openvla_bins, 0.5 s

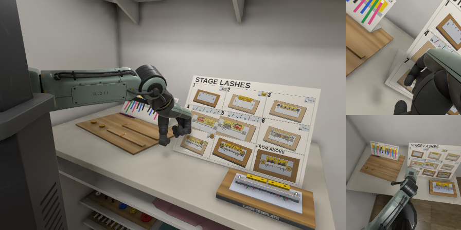R 1 88 731, 2 93 38, 58 -32 75, 20, tips 22 29 128, 23 83 131, 8 53 90, -13 48 80. Base. Camera 384, 3 -95 -32

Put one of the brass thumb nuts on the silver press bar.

68 112 172 125 130 131 44 128 128 128 128 128 128 128 128 128 128 128 128 128 128 128
